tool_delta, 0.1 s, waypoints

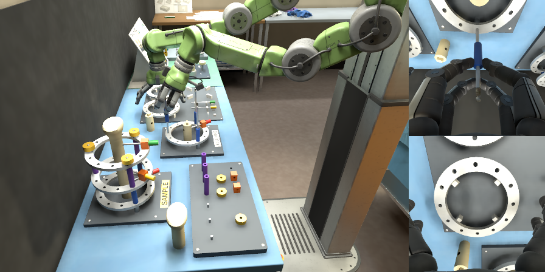R -183 524 1078, -1 100 9, 100 0 8, 126, tips 18 -95 132, 18 95 133, -18 94 134, -18 -96 133. L -143 435 851, -49 87 -6, 9 -2 -100, 8, tips 18 13 146, 18 -10 146, -18 -5 146, -18 5 146. Base. Camera 564, 0 54 84, 100 0 0

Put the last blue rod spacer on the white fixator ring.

R500500500500500502500t500501500i500500500m500501499r500500500 L519500534500500500492t500487494i499518492m500520490r500481490 B499500500
